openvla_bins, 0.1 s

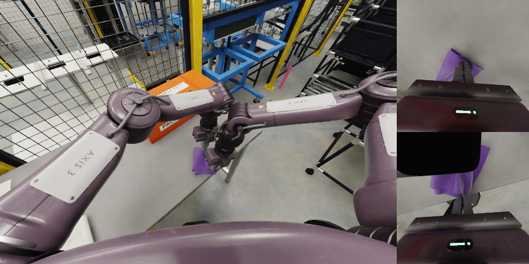R 65 149 624, -19 67 72, 91 -16 39, 4. L 27 73 683, -10 75 65, 92 -19 35, 3. Base. Head -6 53. Camera 621, 0 -60 -80

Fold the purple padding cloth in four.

127 125 125 129 128 126 0 127 126 125 129 128 126 0 128 128 128 128 128
